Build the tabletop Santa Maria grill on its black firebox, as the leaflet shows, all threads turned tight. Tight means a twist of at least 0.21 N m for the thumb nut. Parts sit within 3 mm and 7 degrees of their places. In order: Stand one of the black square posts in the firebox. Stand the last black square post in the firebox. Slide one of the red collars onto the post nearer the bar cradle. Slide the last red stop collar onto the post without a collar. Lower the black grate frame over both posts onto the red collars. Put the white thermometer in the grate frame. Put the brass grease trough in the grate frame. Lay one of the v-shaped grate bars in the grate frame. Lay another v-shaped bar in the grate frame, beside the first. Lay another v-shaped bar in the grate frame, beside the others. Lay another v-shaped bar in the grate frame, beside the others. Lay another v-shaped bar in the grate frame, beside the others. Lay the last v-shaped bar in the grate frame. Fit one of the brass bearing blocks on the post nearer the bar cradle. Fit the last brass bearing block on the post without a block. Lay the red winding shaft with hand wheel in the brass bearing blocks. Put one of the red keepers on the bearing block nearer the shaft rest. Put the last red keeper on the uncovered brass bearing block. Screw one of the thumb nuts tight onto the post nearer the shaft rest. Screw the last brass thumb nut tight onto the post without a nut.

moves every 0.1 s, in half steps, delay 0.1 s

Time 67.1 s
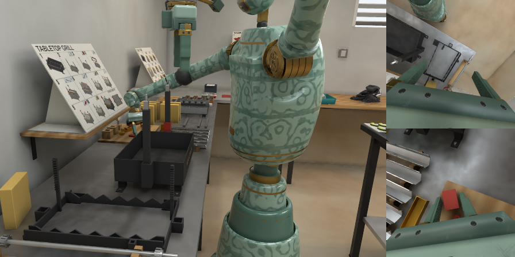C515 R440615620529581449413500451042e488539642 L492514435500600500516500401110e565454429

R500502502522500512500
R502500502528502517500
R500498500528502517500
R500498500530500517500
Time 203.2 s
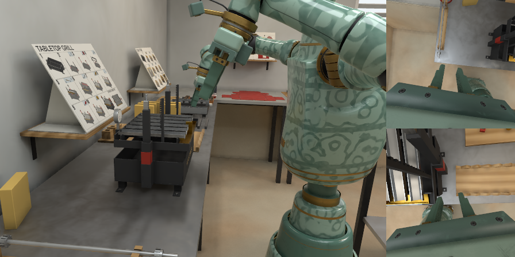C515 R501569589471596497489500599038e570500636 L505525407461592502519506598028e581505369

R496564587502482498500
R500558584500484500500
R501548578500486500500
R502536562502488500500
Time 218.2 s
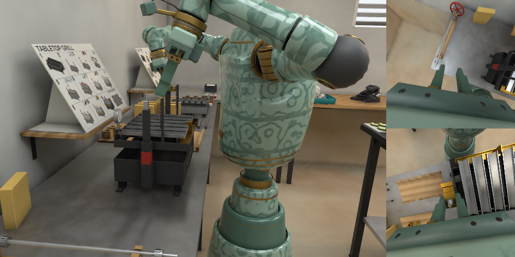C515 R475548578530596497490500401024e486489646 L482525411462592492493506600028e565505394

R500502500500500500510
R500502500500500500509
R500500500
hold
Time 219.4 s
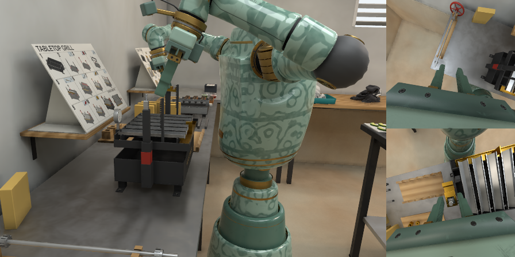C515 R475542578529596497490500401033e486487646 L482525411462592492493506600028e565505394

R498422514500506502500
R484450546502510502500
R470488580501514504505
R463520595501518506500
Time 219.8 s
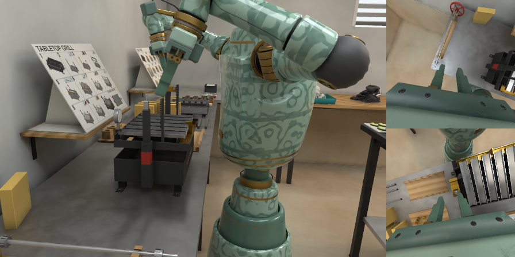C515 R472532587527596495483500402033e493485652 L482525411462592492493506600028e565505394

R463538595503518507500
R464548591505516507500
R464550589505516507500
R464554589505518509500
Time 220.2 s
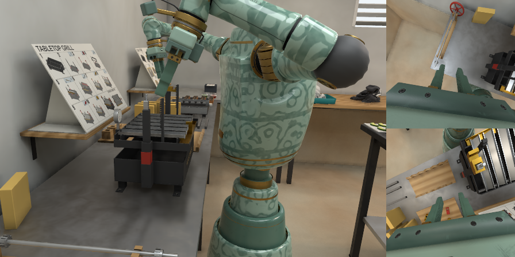C515 R464541606522597493470500404038e503494660 L482525411462592492493506600028e565505394

R466556590505518509500
R467558588505518507500
R465562585505516507500
R467564584505516507500
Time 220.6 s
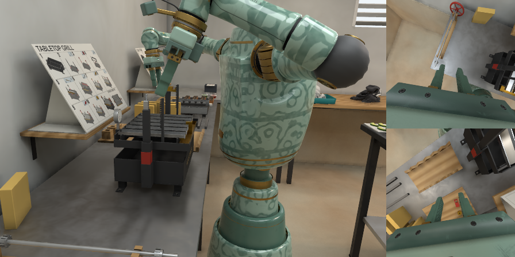C515 R457553624516598493458500409038e510502664 L482525411462592492493506600028e565505394

R467566584505518507500
R467568584505518507500
R468568582505518509500
R470570580505518509500
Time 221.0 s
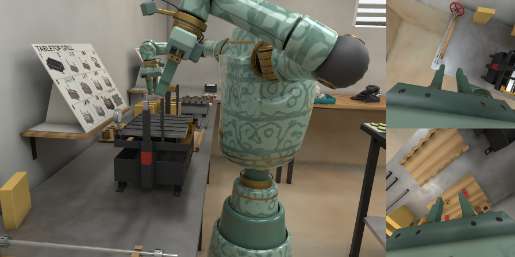C515 R450567641511599493447500415038e513506666 L482525411462592492493506600028e565505394

R470574578507518507500
R471578574507516507500
R471580572507516507500
R474578571505518507500
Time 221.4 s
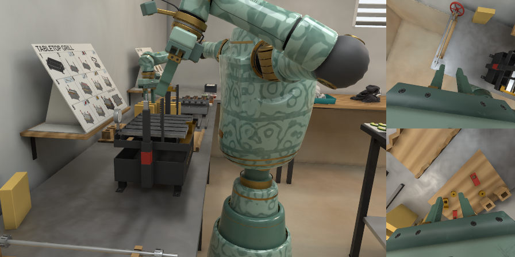C515 R444582656506600495437500422038e510507665 L482525411462592492493506600028e565505394

R474580569505518507500
R475580565507516507500
R478574557507514507500
R482560546505512507500
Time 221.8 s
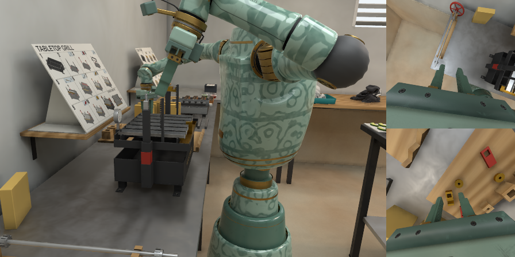C515 R439599669502600498428500431038e501511661 L482525411462592492493506600028e565505394

R489542531503508505500
R495522517
hold
hold
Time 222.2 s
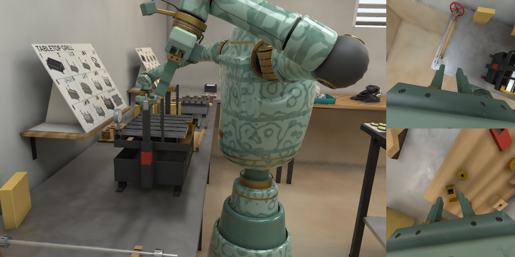C515 R437604673500600499426500433038e498513659 L482525411462592492493506600028e565505394

hold
R500518502499502504500
R500536502
R500546502499500504500
R498546502499500504500
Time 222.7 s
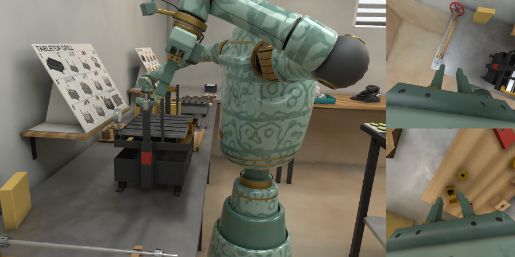C515 R437609674499600499425498434038e496516657 L482525411462592492493506600028e565505394

R500538502
R500530500
R500516500
R500506500
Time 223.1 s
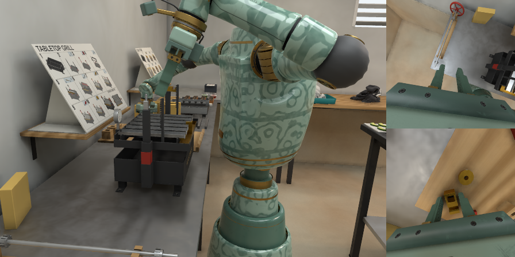C515 R437617674497600499425497434038e494520655 L482525411462592492493506600028e565505394

hold
R500502500500500500462
hold
hold
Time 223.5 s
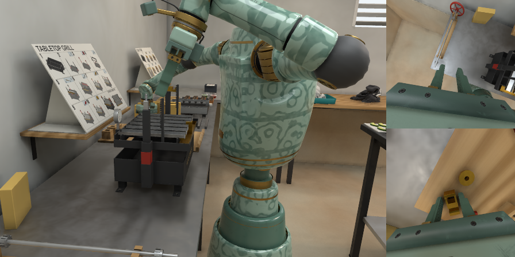C515 R437617674497600499425497434023e494520655 L482525411462592492493506600028e565505394

hold
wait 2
R501480494500502502500
R502456486500506502500
R509438461500516500500
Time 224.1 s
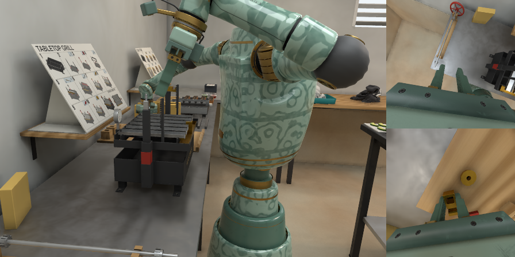C515 R437614673497600499424497435024e497517658 L482525411462592491493506600028e565505394

R515434434498528498500
R516434416498534498500
R517436412498536498500
R518436410500536500500
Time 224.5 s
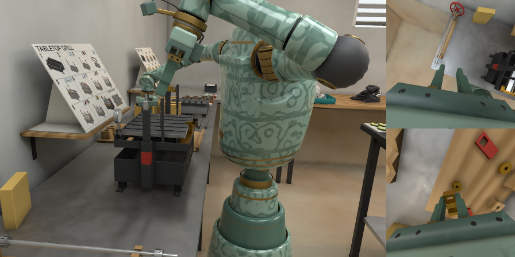C515 R440601659497600500413497451024e505511663 L482525411462592491493506600028e565505394

R519438410498536500500
R520440408498536498500
R518442408498536498500
R516444405498534498500
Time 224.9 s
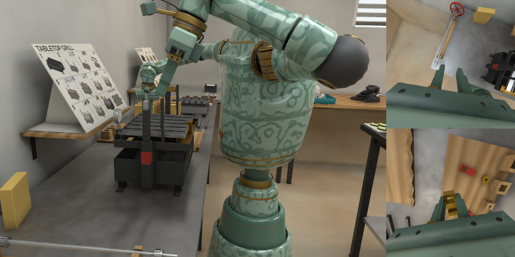C515 R443588640497600501403497475024e508509664 L482525411462592491493506600028e565505394

R519444404498534498500
R520446404498536498500
R519448404498536500500
R519450402500534500500e459476479
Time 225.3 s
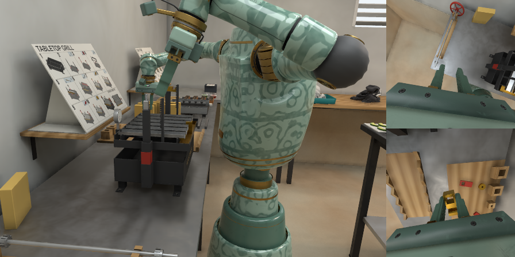C515 R447577621498600501400498501024e503506662 L482525411462592491493506600028e565505394

R519450402500534498500e450470471
R519452402498536498500
R519454400498536500500
R521456398498536500500
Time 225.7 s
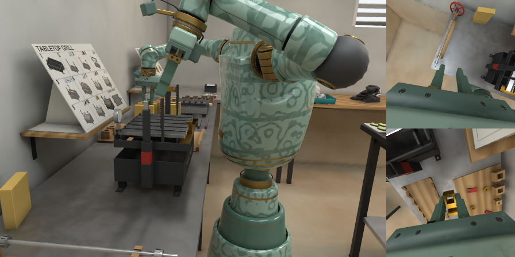C515 R451567600498600502404498527024e493501655 L482525411462592491493506600028e565505394

R521456398498536500500
R521458398498534498500
R520460398498534498500
R520462398498536500500
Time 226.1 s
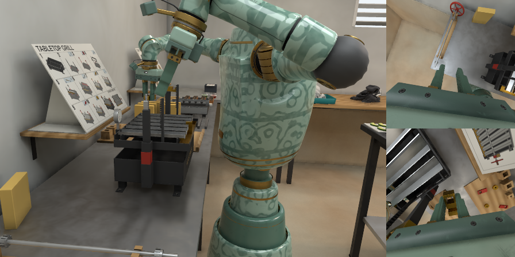C515 R455558579499600502414498551024e480496642 L482525411462592491493506600028e565505394

R520462398498536500500
R521462398498534500500
R522462396498534500500
R522464396498534500500e461478408
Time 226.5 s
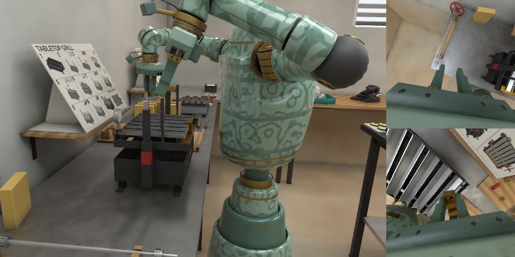C515 R458550558499600502430498571024e469492625 L482525411462592491493506600028e565505394

R522466396498536498500
R520466398498536500500
R520466398498534500500
R522466396498534500500
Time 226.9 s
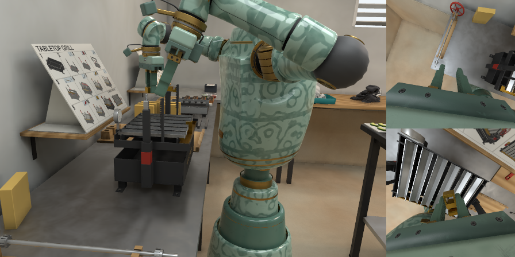C515 R462543536500600502450499587024e463488604 L482525411462592491493506600028e565505394

R522468396498536500500
R520470398498536502500
R520470398498536502500
R520472396498534500500
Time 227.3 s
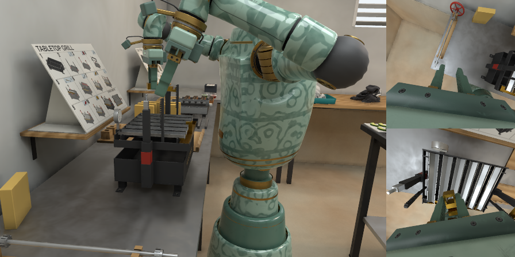C515 R466537514501600501475499597024e464485582 L482525411462592491493506600028e565505394

R520474396498534500500
R519480402498532502500
R517486410498530502500
R512498431498524502500
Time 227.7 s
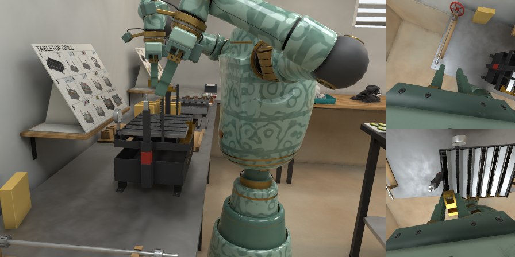C515 R471532493501600501499499600024e470483561 L482525411462592491493506600028e565505394

R508508455498518502500
R502508478
R499502494498504500500
hold
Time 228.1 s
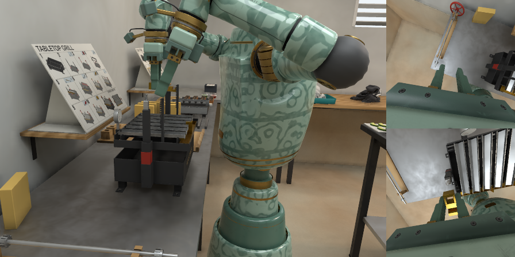C515 R472533484501600500509499600024e473485555 L482525411462592492493506600028e565505394

hold
hold
R485500504
R471506505
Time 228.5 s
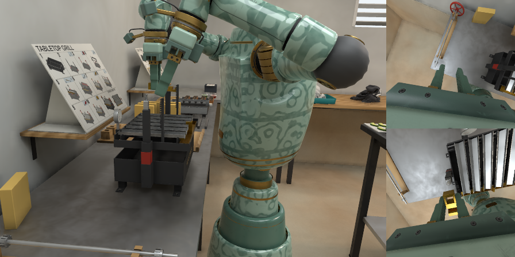C515 R472533484501600500510500600024e473485556 L482525411462592492493506600028e565505394

R469518505500502498500
R477530504
R487532502
R496528501
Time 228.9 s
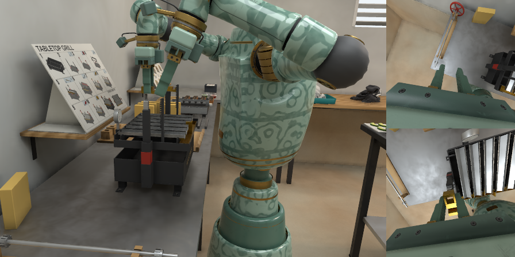C515 R466538485502600500511499599024e471488556 L482525411462592492493506600028e565505394

R502520502
R504514501
R502512500
R502512500
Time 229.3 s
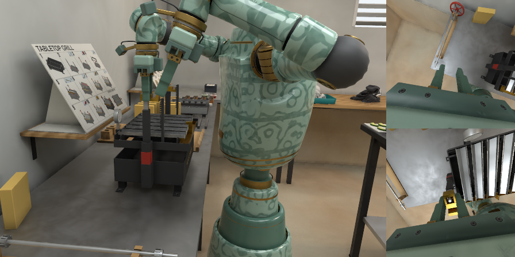C515 R466543485502600500511500599024e471491556 L482525411462592492493506600028e565505394

hold
hold
hold
R500508500
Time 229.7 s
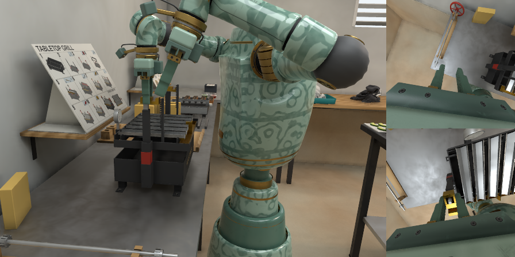C515 R466544485502600500511500599024e470491556 L482525411462592492493506600028e565505394

R500520500
R500524500
R500520502
hold
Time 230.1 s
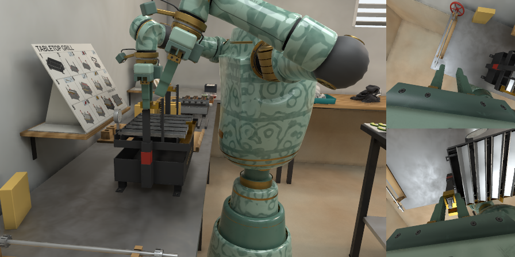C515 R466549485502600500511500599024e470494556 L482525411462592492493506600028e565505394

R502504502
hold
hold
R500502502500500500510
R500500502
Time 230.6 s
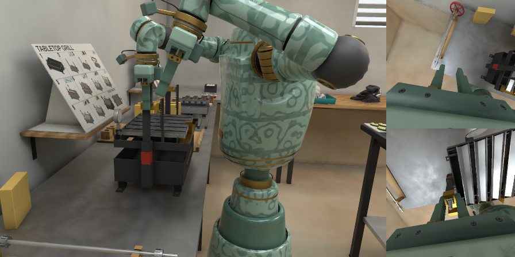C515 R466549485502600500511500599026e470494557 L482525411462592492493506600028e565505394

hold
hold
hold
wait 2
R500474500
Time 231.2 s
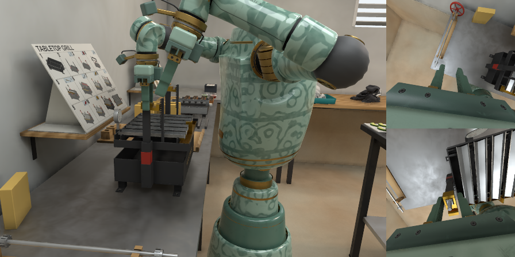C515 R466549485502600500511500599034e470494557 L482525411462592492493506600028e565505394

R502446502
R502430514500500502500
R501432533e497462532
R497446564499500504500e481474564
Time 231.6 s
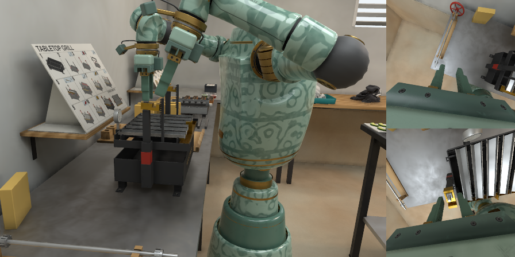C515 R466538487501600500511500599034e470486560 L482525411462592492493506600028e565505394

R493462590499500508500e474476591
R492472604499500508500e476478603
R494474607501500508500e484480605
R494476607501500508500
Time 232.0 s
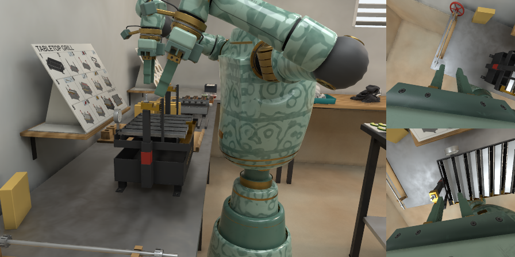C515 R464530505495600498511502599034e465482580 L482525411462592492493506600028e565505394

R492476606501500508500
R490476608501500506500
R490478608501500506500
R490480608501500508500
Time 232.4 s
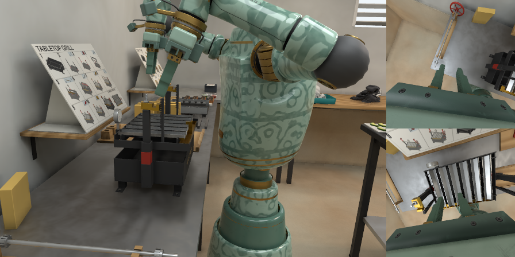C515 R463525528489599498510504599034e466479603 L482525411462592492493506600028e565505394

R490482608501500508500
R487486609501500508500
R485490609499500506500
R483496609499500508500
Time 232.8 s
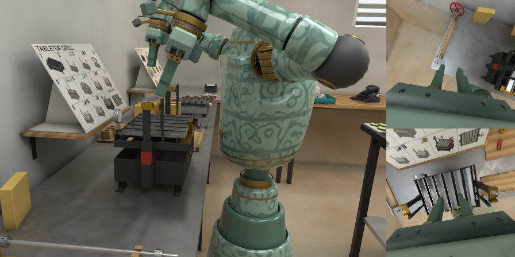C515 R460522550483598497510505599034e474480625 L482525411462592492493506600028e565505394

R481500608501502508500
R481502610501502508500
R479504608501500508500
R479506608501500508500
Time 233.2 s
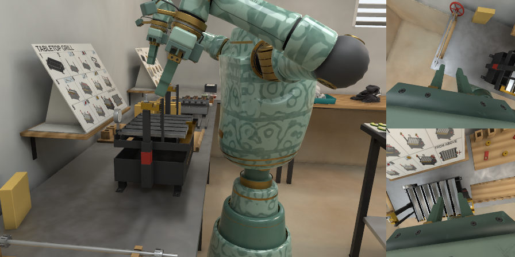C515 R456522573477597495510507599034e486485645 L482525411462592492493506600028e565505394

R479506608501500508500
R479504608501500508500
R479504608501500508500
R479506608501500508500
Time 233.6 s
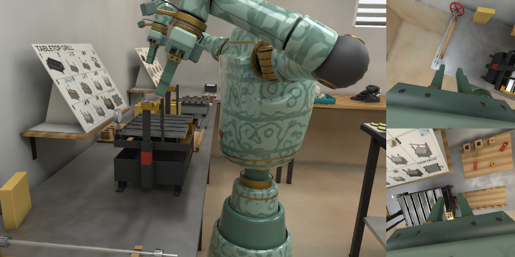C515 R452523595472596494509509599034e502494659 L482525411462592492493506600028e565505394

R479506608501502508500
R480506604501502508500
R482504592501500508500
R486504571501500506500
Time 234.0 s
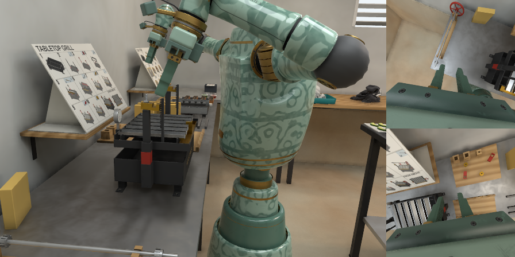C515 R448524616466594494509510599034e515502666 L482525411462592492493506600028e565505394

R492504549
R496502526
R498500510
hold
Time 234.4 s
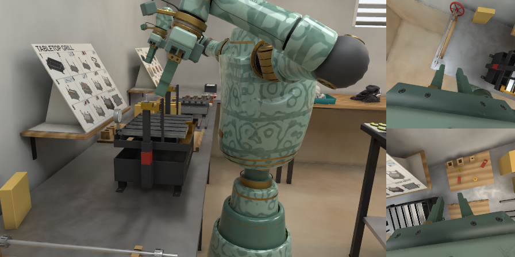C515 R446524625464593494509510599034e518504667 L482525411462592492493506600028e565505394

hold
hold
B499506495
B498515486
B497526475
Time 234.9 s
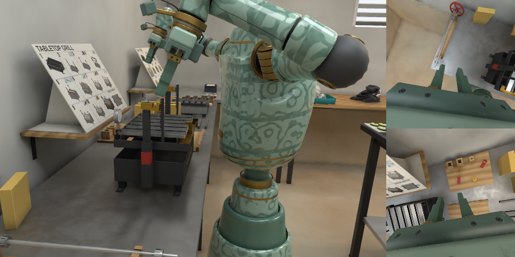C515 R448525625464593494510510599034e521504665 L481525411462592492494507600028e563505392

B496535467
B495541461
B495544458
B495546457
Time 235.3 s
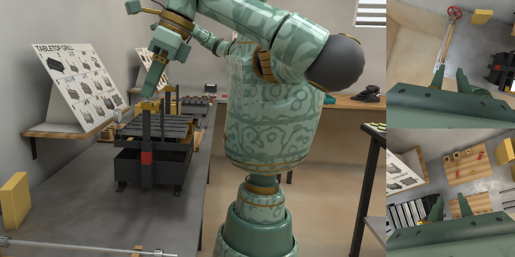C515 R462524621464593498520510598034e540504653 L474525405461592496504506600028e552505377

B495545458
B496539463
B496531471
B497522480
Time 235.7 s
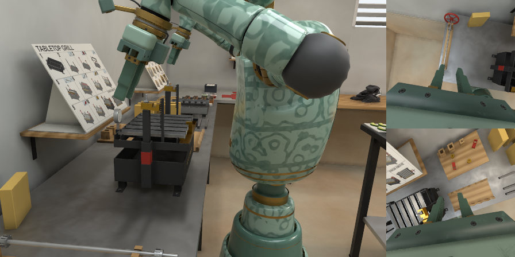C515 R477524615464593503531509595034e557504639 L464525398461592501516506599028e539505363

B499511490
hold
hold
hold
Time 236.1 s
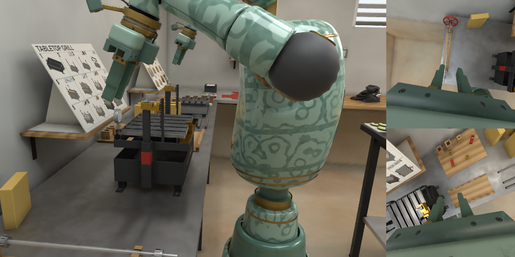C515 R480525613464593504534510594034e560504636 L461525398461592501518506598028e537505361

hold
hold
hold
hold
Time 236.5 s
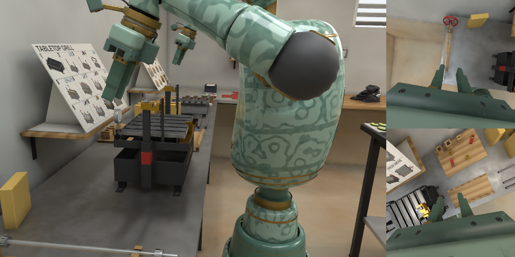C515 R480524613464593504534510594034e559504636 L461525397461592501518506598028e537505361

hold
hold
L490492497500500502508
L477494494502498506500
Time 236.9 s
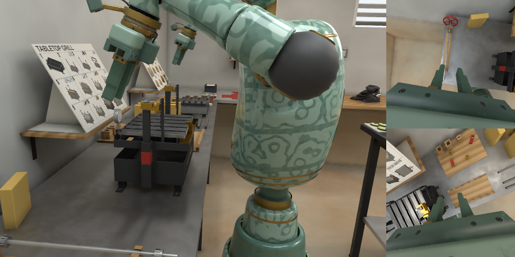C515 R480524613464593503534510594034e559504636 L460524397461592501518506598036e536505361

L467530491503498508500
L461574487505496508500
L459596487505496510500
L457598490503498512500
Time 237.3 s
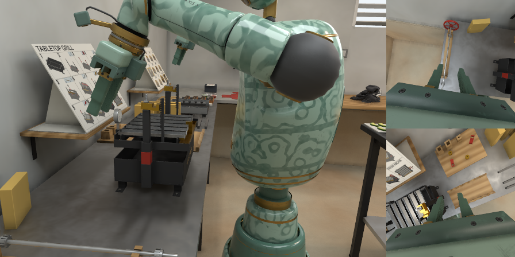C515 R480524613464593503534510594034e559504636 L452537395456590503515504599036e538506360

L453596494503498512500
L450596496505496512500
L443594495505496512500
L437590495503498512500
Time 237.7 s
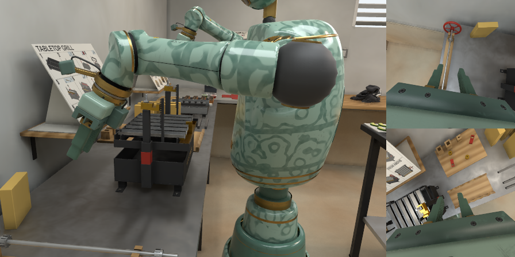C515 R480524614464593503534510594034e559504636 L442557394449586504513503599036e535509361

L436588497503498512500
L434588500503496512500
L432584502503496512500
L430582502503496512500
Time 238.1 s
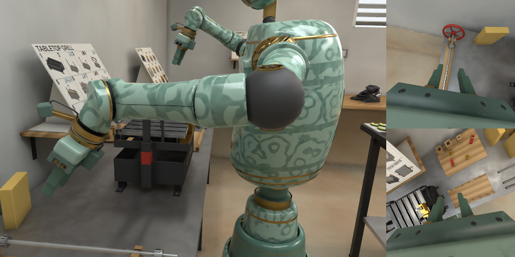C515 R480524613464593503534510594034e559504636 L427575393443582505511501599036e525520364

L430578502503496512500e454548528
L434572501503498512500
L448556502501498510500
L466540501500498506500
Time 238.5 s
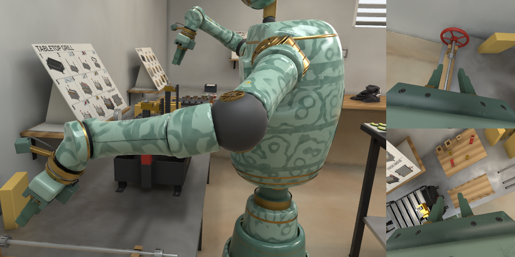C515 R480525613464593503534510594034e559504636 L414590394437578506509500600036e516529371

L482518499500498504500
hold
L500500500
hold
